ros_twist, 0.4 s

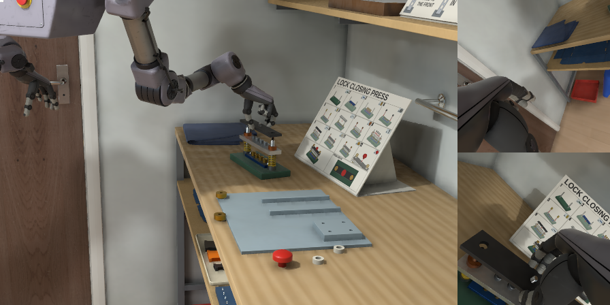R 635 -266 137, 3 -5 -100, 79 -61 6, 34, tips 15 23 124, 23 72 125, 5 72 125, -12 43 56, -28 40 51. L 320 340 175, 0 0 -100, -100 0 0, 96, tips 15 12 123, 26 -105 124, 5 -106 125, -16 -106 122, -40 -102 103. Base. Camera -1105 -1124 589, 84 47 -27, 49 -87 1

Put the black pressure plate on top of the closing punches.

right_twist: {linear: {x: 0.000, y: 0.001, z: -0.025}, angular: {x: 0.00, y: 0.01, z: 0.00}}
right_gripper: {position: 0.019}
right_thumb: {thumb_x: 0.000, thumb_y: 0.000, thumb_z: 0.000}
right_index: {index_x: 0.000, index_y: 0.000, index_z: 0.000}
right_middle: {middle_x: 0.000, middle_y: 0.000, middle_z: 0.000}
right_ring: {ring_x: 0.000, ring_y: 0.000, ring_z: 0.000}
right_little: {little_x: 0.000, little_y: 0.000, little_z: 0.000}
left_twist: {linear: {x: 0.000, y: 0.000, z: 0.000}, angular: {x: 0.00, y: 0.00, z: 0.00}}
left_gripper: {position: 0.096}
left_thumb: {thumb_x: 0.000, thumb_y: 0.000, thumb_z: 0.000}
left_index: {index_x: 0.000, index_y: 0.000, index_z: 0.000}
left_middle: {middle_x: 0.000, middle_y: 0.000, middle_z: 0.000}
left_ring: {ring_x: 0.000, ring_y: 0.000, ring_z: 0.000}
left_little: {little_x: 0.000, little_y: 0.000, little_z: 0.000}
cmd_vel: {linear: {x: 0.000, y: 0.000}, angular: {z: 0.000}}
